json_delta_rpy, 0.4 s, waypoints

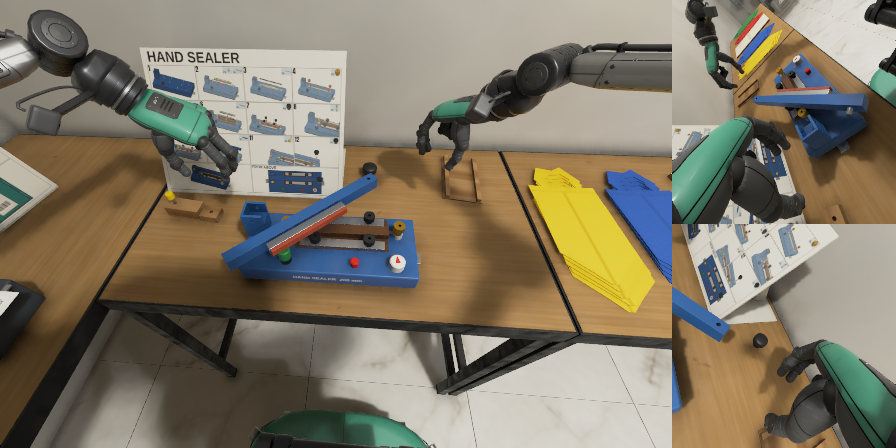R 616 -154 133, 0 1 -100, 77 64 0, 47, tips 15 16 125, 23 78 125, 7 78 125, -10 40 66, -22 39 59. L 507 264 165, 11 2 -99, -3 100 2, 56, tips 15 -11 124, 24 -82 125, 6 -82 125, -10 -41 65, -22 -39 60. Base. Head 4 43. Camera 152 6 494, 61 6 -79, 8 -100 -1

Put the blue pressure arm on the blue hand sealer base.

{"right": {"position": {"x": -0.1, "y": 0.1, "z": 0.0}, "thumb": {"thumb_x": 0.1, "thumb_y": -0.3, "thumb_z": 0.0}, "index": {"index_x": 0.0, "index_y": 0.2, "index_z": 0.0}, "middle": {"middle_x": 0.0, "middle_y": 0.2, "middle_z": 0.0}, "ring": {"ring_x": 0.0, "ring_y": 0.0, "ring_z": 0.7}, "little": {"little_x": 0.2, "little_y": 0.0, "little_z": 0.0}}, "left": {"position": {"x": -24.4, "y": -89.9, "z": 6.3}, "rotation": {"roll": -0.6, "pitch": 4.2, "yaw": -25.8}, "thumb": {"thumb_x": 0.1, "thumb_y": 0.0, "thumb_z": 0.0}, "index": {"index_x": 0.0, "index_y": -0.2, "index_z": 0.0}, "middle": {"middle_x": 0.2, "middle_y": -0.2, "middle_z": 0.0}, "ring": {"ring_x": 0.0, "ring_y": 0.0, "ring_z": -0.6}, "little": {"little_x": 0.3, "little_y": 0.1, "little_z": 0.0}}}
